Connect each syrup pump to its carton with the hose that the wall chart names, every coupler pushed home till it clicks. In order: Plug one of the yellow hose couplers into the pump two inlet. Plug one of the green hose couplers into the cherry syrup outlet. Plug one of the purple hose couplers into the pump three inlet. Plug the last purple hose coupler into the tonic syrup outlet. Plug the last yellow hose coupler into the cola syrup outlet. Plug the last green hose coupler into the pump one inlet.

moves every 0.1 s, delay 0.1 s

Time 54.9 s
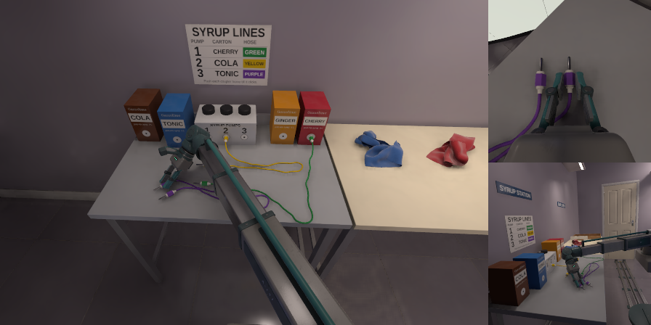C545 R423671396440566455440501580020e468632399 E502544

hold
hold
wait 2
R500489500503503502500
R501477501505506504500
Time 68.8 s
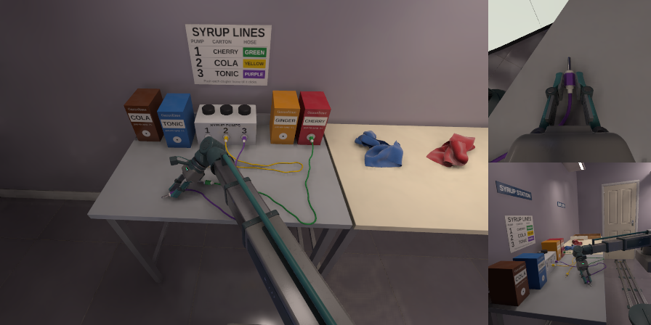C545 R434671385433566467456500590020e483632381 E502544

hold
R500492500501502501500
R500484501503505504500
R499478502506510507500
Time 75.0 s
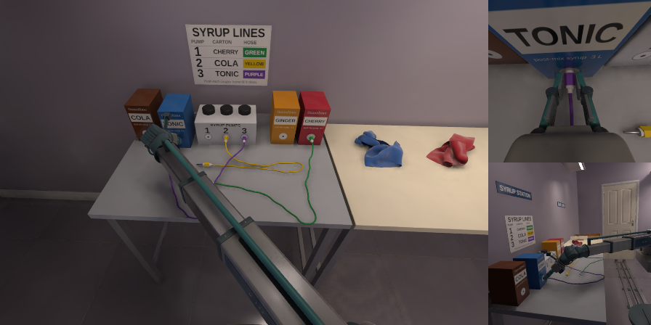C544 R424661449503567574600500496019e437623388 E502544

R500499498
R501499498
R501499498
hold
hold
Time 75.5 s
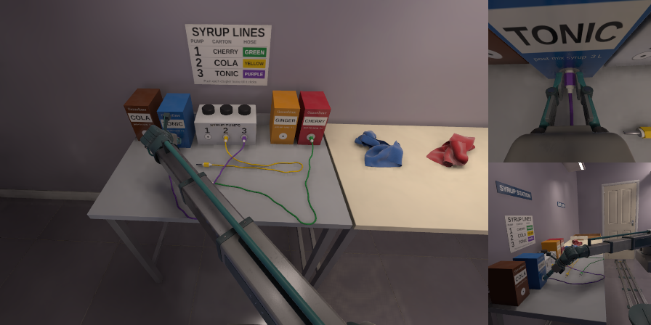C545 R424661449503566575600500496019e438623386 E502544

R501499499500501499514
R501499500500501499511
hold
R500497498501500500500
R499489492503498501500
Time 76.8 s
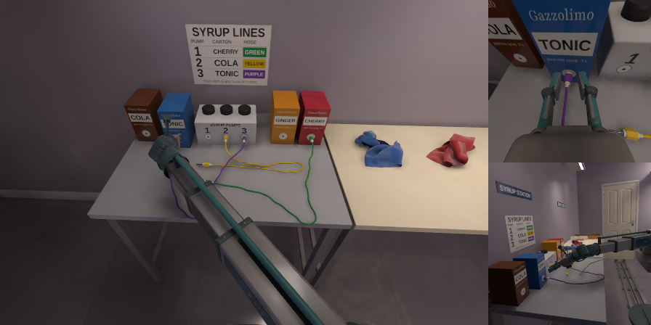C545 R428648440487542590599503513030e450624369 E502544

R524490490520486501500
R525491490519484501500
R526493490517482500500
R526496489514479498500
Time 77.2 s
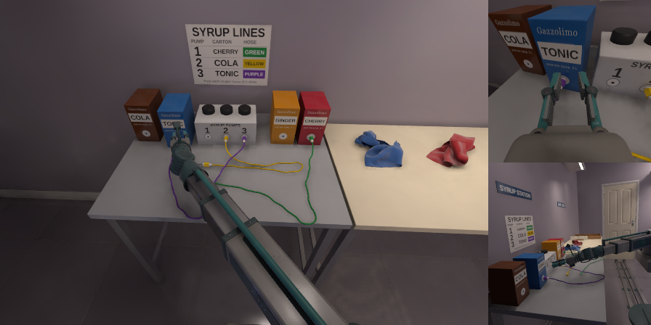C545 R434644437474522594596501527030e466632363 E502544

R527498490511478496500
R528500491508477494500
R528500491506477493500
R528501491502478491500
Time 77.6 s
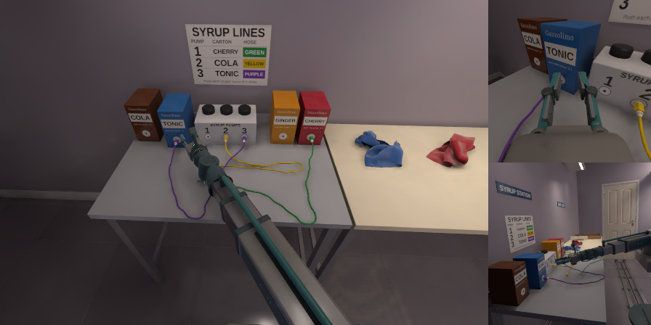C545 R443643434452508588587492548030e485636362 E502544

R527503491499478489500
R527505492496479487500
R527507492493480486500
R527508492492482485500
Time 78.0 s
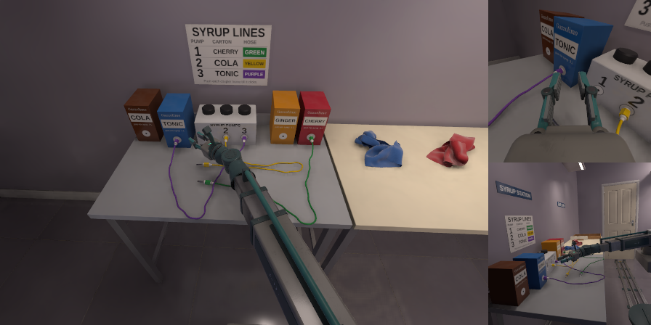C545 R453643430432512573571483569030e502634366 E502544

R527509493491482485500
R527510493490483485500
R527512493489483485500
R527514492489483486500
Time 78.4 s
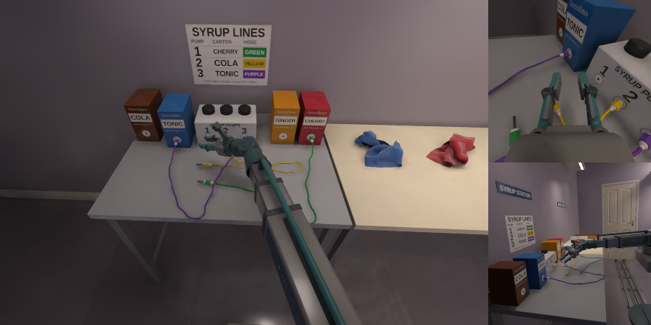C545 R463646427421533552548479585030e513627373 E502544

R525517492488482487500
R521520493487482488500
R516523494487482488500
R509523495488483490500
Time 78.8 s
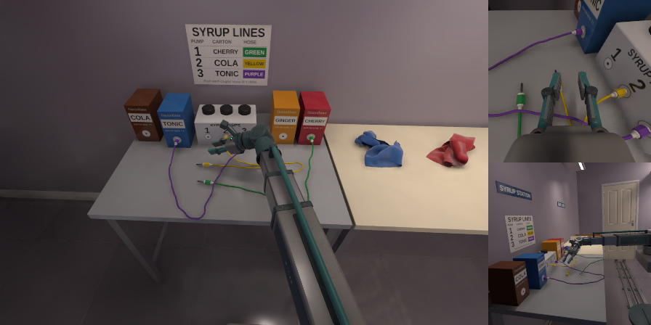C545 R471651425419549534530485594030e521623383 E502544

R502522496489484492500
R498517497491488494500
R495512498494491496500
R496507499
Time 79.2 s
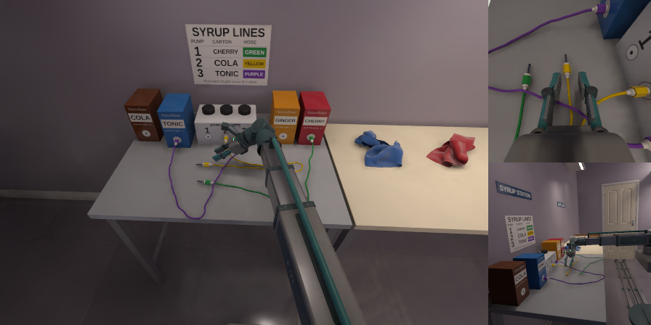C545 R473659423421561509509497600030e522624393 E502544

R498504500498497499500
hold
hold
hold
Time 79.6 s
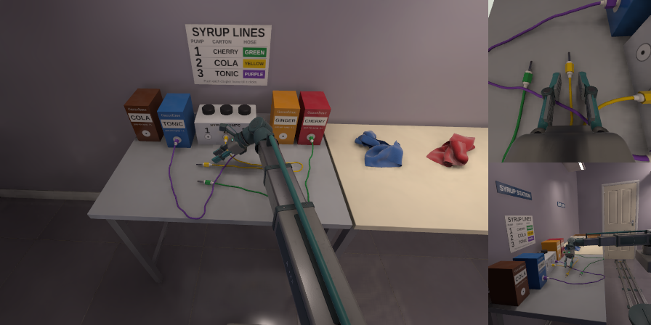C545 R472661423422563503504500600031e520625397 E502544

R490503500
R480507500500499500500
R473513500
R473517500
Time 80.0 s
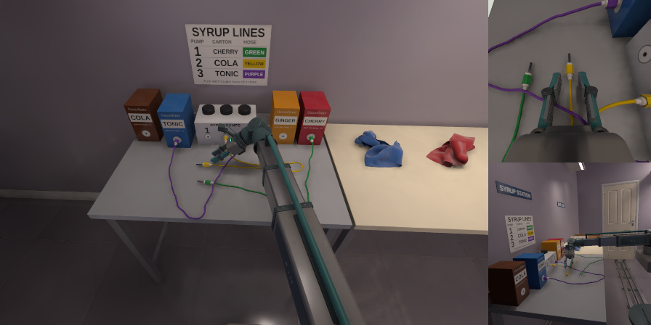C545 R471661423422563503504500600030e518626397 E502544

R481520500
R489520500
R496517500
R499512500
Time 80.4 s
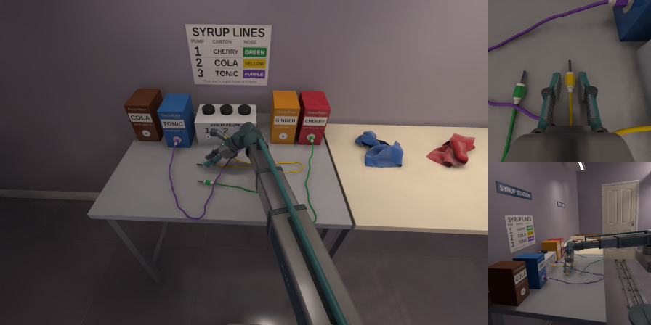C545 R463668423423563502503500600031e512631398 E502544

R500506500
hold
R500501500
R500500500500500500470
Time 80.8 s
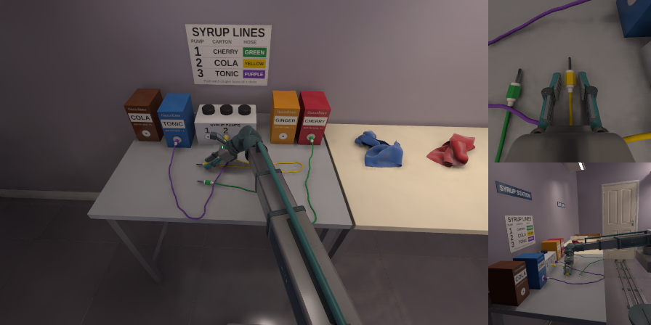C545 R462671423422563502503500600031e512634398 E502544

hold
R500500500
hold
hold
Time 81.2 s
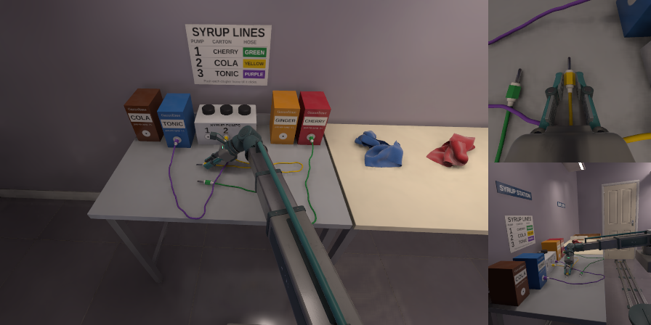C545 R462671423422563502503500600020e512634398 E502544

hold
hold
hold
R499489500503502501500
R498478500505505503500
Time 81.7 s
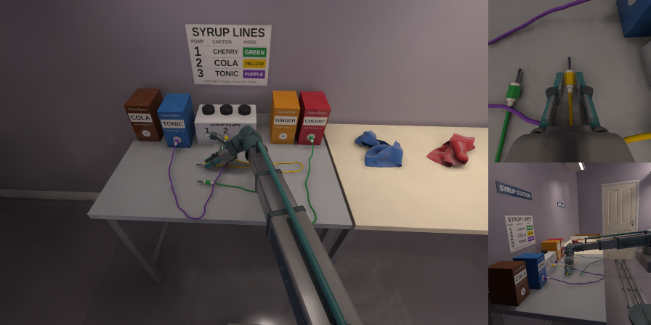C545 R462671423422563502503500600019e512634398 E502544

R494467501509509507500
R488463501512512510500
R481464502513514512500
R475465502514515514500
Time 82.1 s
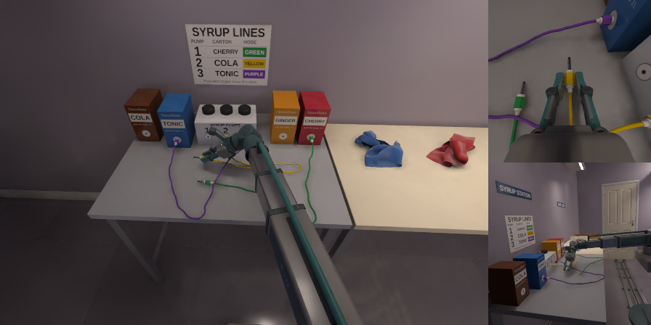C545 R460660423419556516513490599019e512629391 E502544

R470468502513516515500
R466472501512516516500
R464476502511517516500
R462480502510517516500
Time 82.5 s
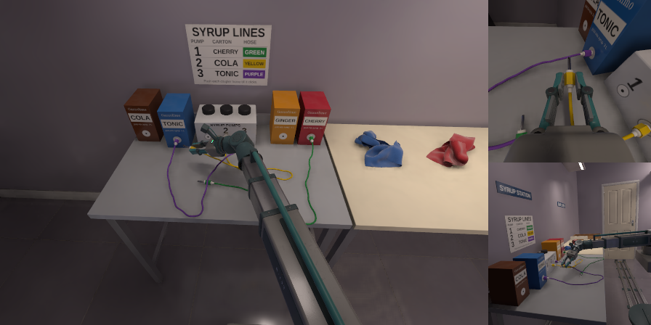C545 R450650424416538538533480592019e506627380 E502544

R460483502508517516500
R459486502507518516500
R458490502504519515500
R457494503503520514500
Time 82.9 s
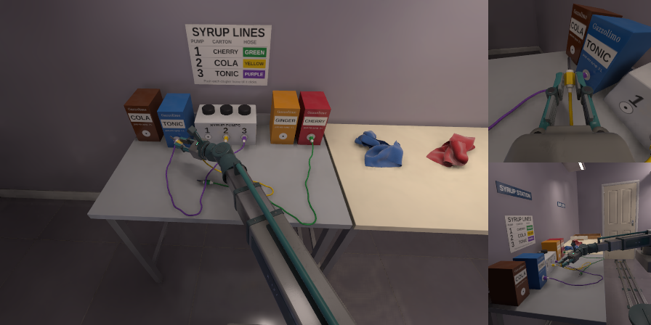C545 R436644425421518558555480581019e493632370 E502544

R456497503500521512500
R456501504497522511500
R456504504495523509500
R457506505493523508500
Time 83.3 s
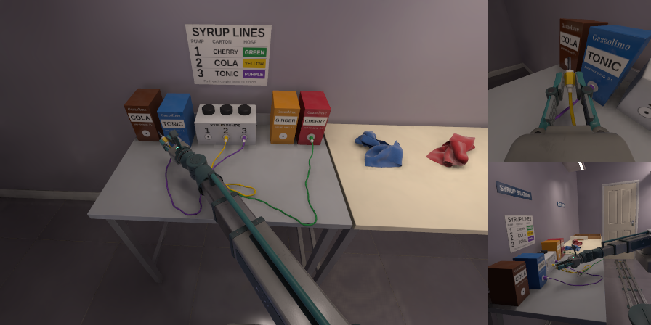C545 R421643427435508576575489565019e474636363 E502544

R458509506492523506500
R459511507490522504500
R461513507488521502500
R462515508485520500500
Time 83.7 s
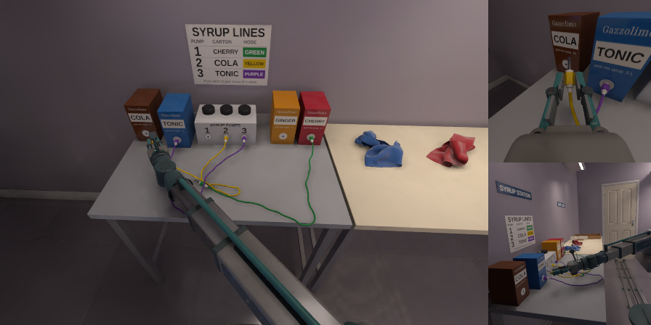C545 R407646429456512589590500544019e451637360 E502544

R464517509483518498500
R466519510482517497500
R467520511481516496500
R469520513480515495500
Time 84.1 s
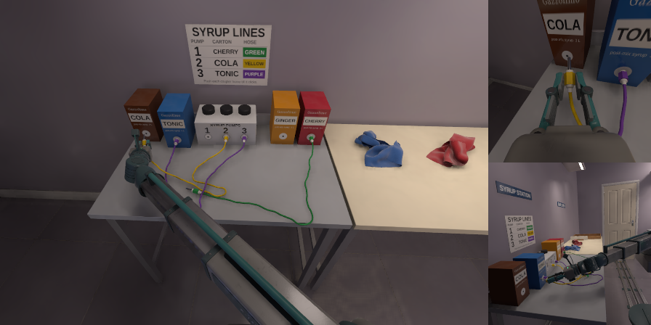C545 R395652432476530592597505523019e429634362 E502544

R471519517479514495500
R475519521480513495500
R481515523482511495500
R488511523485510496500
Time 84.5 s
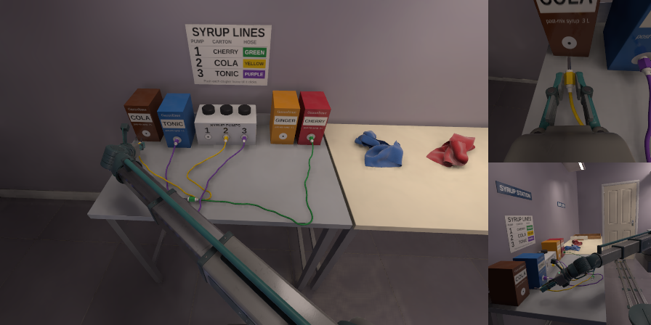C545 R386659438493552585600503506019e410629371 E502544

R495506521489508497500
R498503518493506498500
R500501512
R500500507
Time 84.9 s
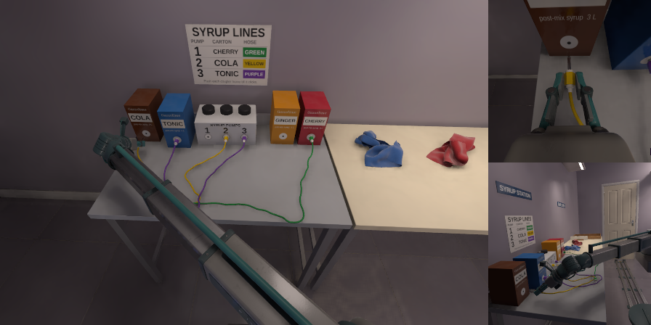C545 R384661445502562578600500497019e401625383 E502544

R501500503
hold
hold
hold
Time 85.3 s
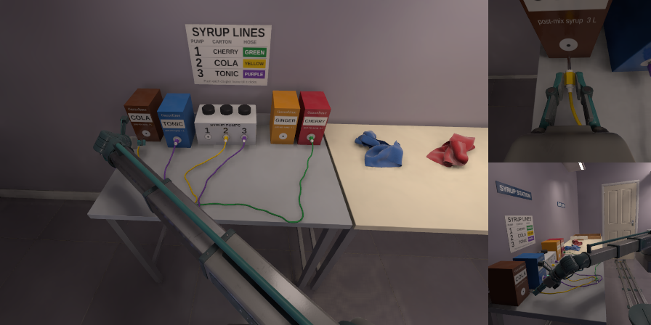C545 R384661446503563578600500496019e400625385 E502544

hold
hold
hold
hold
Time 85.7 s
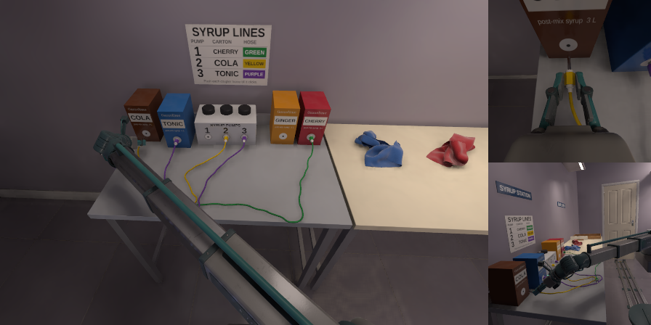C545 R384661446503563578600500496019e400625385 E502544

hold
R499500507499502500500
R498499513
R499499518499502500500
R500499518
R500500517
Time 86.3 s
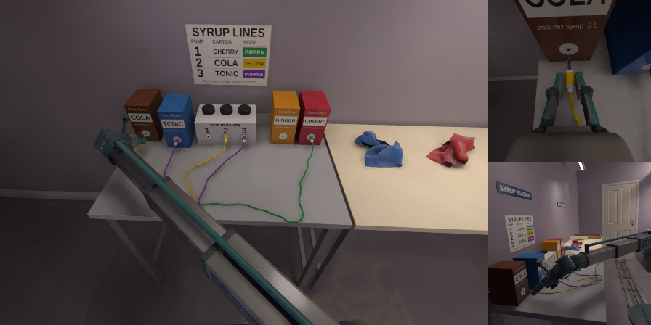C545 R384661450504563577600500495019e399625388 E502544

R500500515
R500500514
R501500514
R501500515
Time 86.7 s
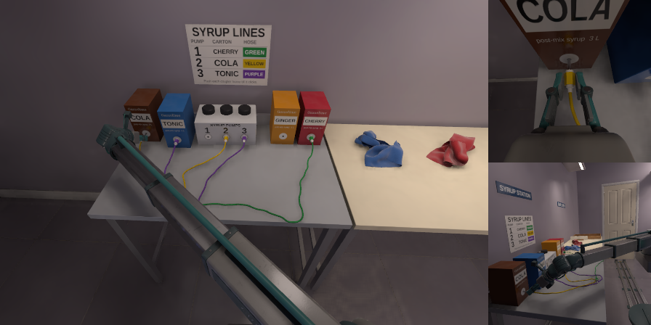C545 R384661455505564577600500494019e399625393 E502544

R501500516
R500501516
R500501514
R500501514
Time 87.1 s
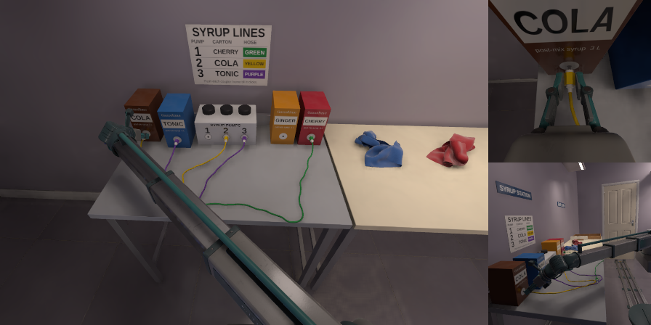C544 R384661459505564576600499494019e399624398 E502544

R500501512
hold
R500501506
R500501501
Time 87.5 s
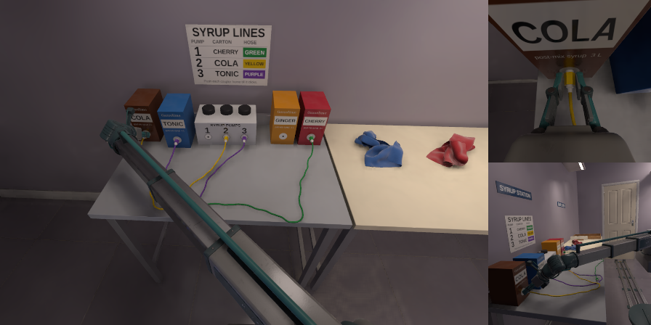C544 R384661461505564577600499494019e399624400 E502544

R500500496
R500500495
hold
hold
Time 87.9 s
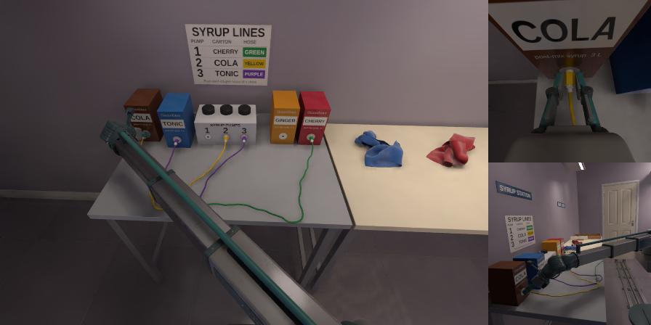C545 R384661460504563577600500495019e399625398 E502544

R500499497500501500514
R500499498500501500511
hold
R500497496
R500490492501499500500
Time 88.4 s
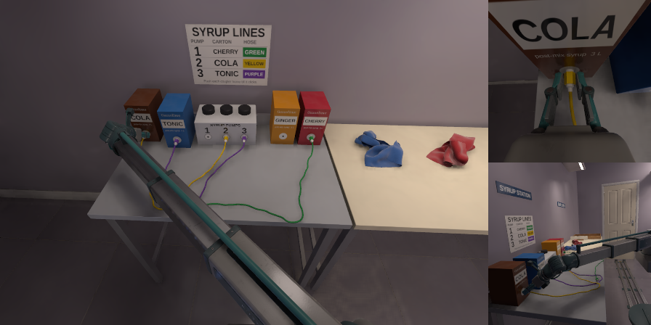C545 R384661460505563577600500494027e399625398 E502544

R500482486503498501500
R503473479508494503500
R507468474513490505500
R514470470517487506500
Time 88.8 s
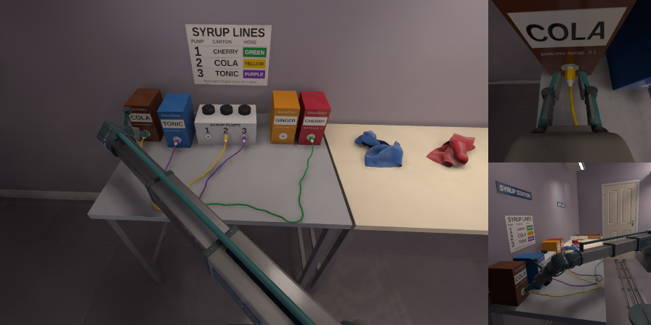C545 R384656456502561580600501496031e400622393 E502544

R520473468518486506500
R524478468519485506500
R526481469519485505500
R528484470519485504500
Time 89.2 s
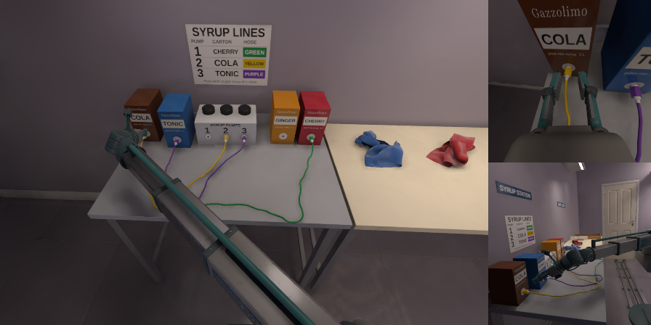C545 R390646446486543589599507513030e415622378 E502544

R528486470519484504500
R529488470518483504500
R529489469517482503500
R530490469516481501500
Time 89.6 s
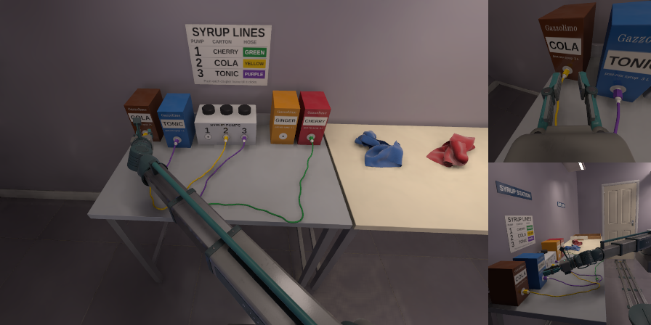C545 R399641436467522592594506532030e435628365 E502544

R531492468514480500500
R532494467511479498500
R533495467508478496500
R534495467507477494500
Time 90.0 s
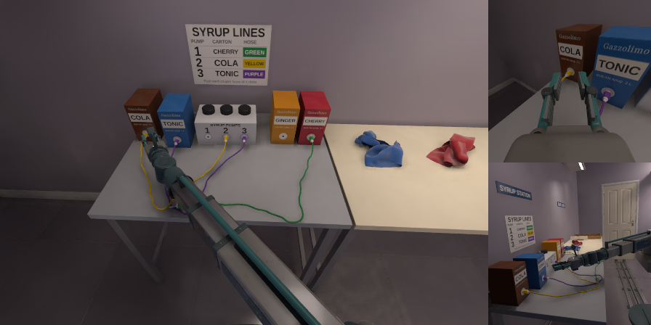C545 R408638426450508586586501550031e455633357 E502544

R534496467505477493500
R534497467503477491500
R534498467500478489500
R534500467498480486500
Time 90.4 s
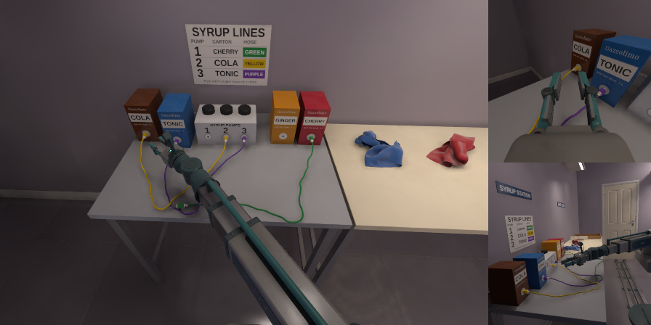C545 R421636414427506568568489573030e476631354 E502544

R534501467496481485500
R534503467495483483500
R535504467494483483500
R536505466493484482500
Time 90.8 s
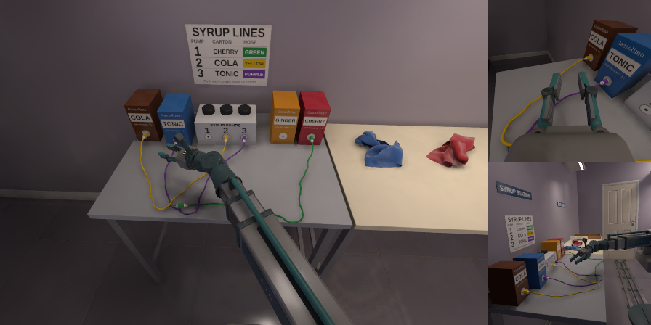C545 R431636404417519552549483585031e491624352 E502544

R536506466493484482500
R536507465492484482500
R536509463492484483500
R535512462491484484500
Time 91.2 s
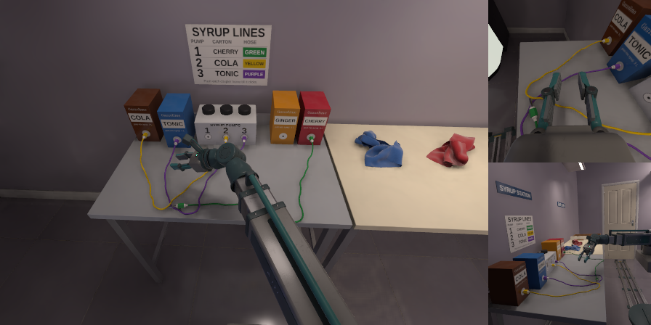C545 R443638392415540534529482594030e502616349 E502544

R532517462490484484500
R523522466489484486500
R513526471489484487500
R504523481491487491500
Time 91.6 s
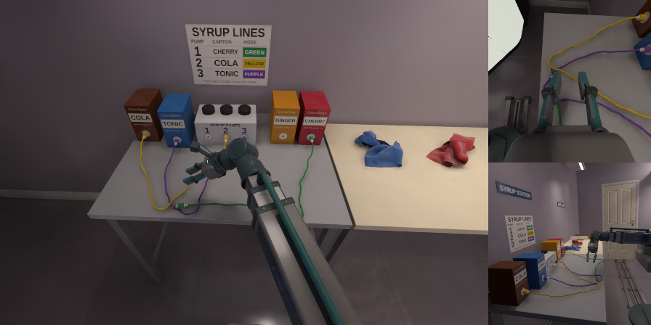C545 R455644378421560511506490599030e508613348 E502544

R498517489493491494500
R496509496496495497500
R497504499498497498500
hold
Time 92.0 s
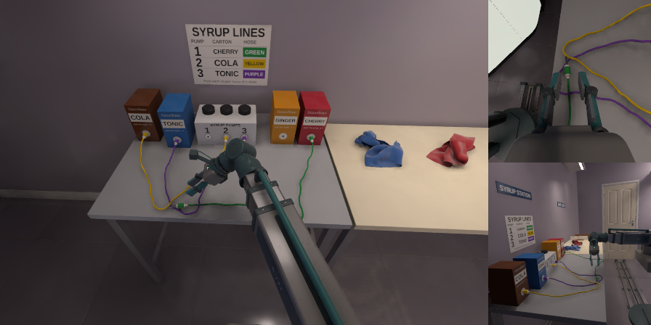C545 R456650372426567496494499600031e506615351 E502544

hold
hold
R490506498500499500500
R481513497500498500500
